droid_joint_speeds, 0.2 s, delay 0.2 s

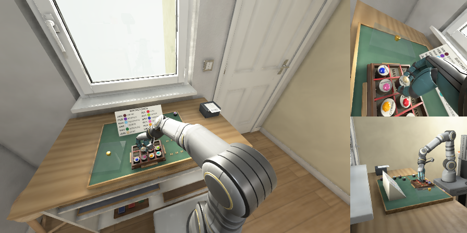R joints 13 -3 27 121 45 39 -57, 412 188 72, -9 13 -99, 71 71 3, 21, tips 12 20 104, 18 55 105, 4 53 105. Torso joints 385. Base. Camera 22 135 569, 75 -22 -63, -28 -96 0

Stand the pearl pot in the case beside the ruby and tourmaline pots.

[-0.01, 0.02, 0.01, -0.01, -0.01, -0.02, 0.02, 0.92, 0.000, 0.000, 0.000, 0.000, 0.000, 0.000, 0.000, 0.000, 0.000, 0.000, 0.000, 0.000, 0.00]
